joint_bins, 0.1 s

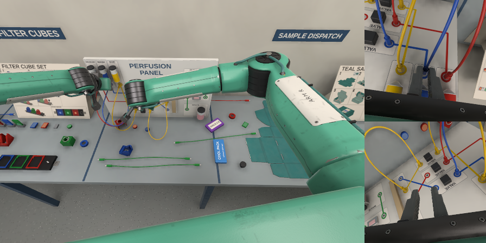R joints 84 9 -101 90 -137 75 -57, 675 62 243, 63 1 -77, 40 85 34, 22. L joints 96 37 -119 86 -130 35 -112, 795 226 250, 69 -13 -71, 18 98 0, 10. Torso joints 774. Base. Camera 132 -11 759, 62 -11 -78, -17 -99 0

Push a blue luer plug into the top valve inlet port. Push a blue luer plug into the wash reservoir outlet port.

128 128 128 127 128 128 128 52 128 126 128 125 131 127 126 1 128 128 128 128
